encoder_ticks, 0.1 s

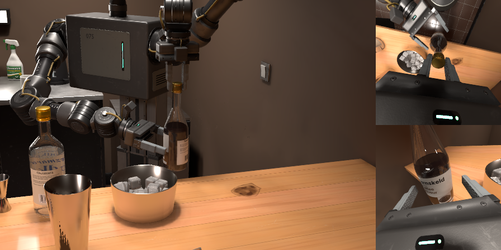R joints 58 -15 -88 81 -15 -5 -122, 334 381 104, -14 97 -17, 99 15 0, 110. L joints -3 135 20 134 -63 40 -162, 330 400 279, 0 0 -100, -70 72 0, 30. Torso joints 900. Camera 1399 985 582, -84 -43 -32, -46 89 3
2704,1875,1050,2974,1876,1993,660,110,2019,3581,2277,3576,1329,2504,202,30,900

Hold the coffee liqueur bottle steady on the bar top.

2706,1832,1041,2923,1886,1999,659,102,2020,3585,2281,3576,1330,2510,205,0,901
